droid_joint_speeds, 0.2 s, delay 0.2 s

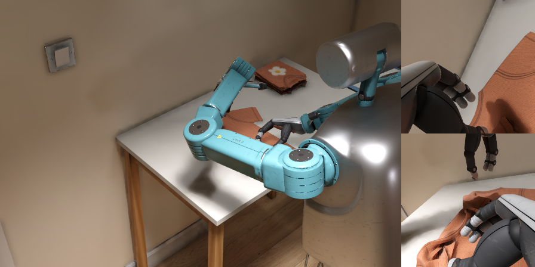R joints 66 49 -85 137 4 -46 128, 432 -5 57, 1 84 -55, 100 -1 1, 36, tips 15 21 124, 21 72 126, 4 73 125. L joints 93 12 -73 86 45 -82 40, 623 3 108, 7 16 -98, -90 43 0, 40, tips 15 -19 124, 21 -74 126, 4 -75 125. Torso joints 180. Base. Camera -419 1008 1097, 60 -52 -60, -66 -75 0

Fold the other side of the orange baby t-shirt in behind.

[0.59, 0.08, -0.12, 0.17, 0.63, -0.39, -0.28, 0.62, 0.000, 0.000, 0.000, 0.000, 0.000, 0.000, 0.000, 0.000, 0.000, 0.00, 0.00, 0.00, 0.00, 0.00, 0.00, 0.00, 0.58, 0.000, 0.000, 0.000, 0.000, 0.000, 0.000, 0.000, 0.000, 0.000, 0.000, 0.000, 0.000, 0.00]
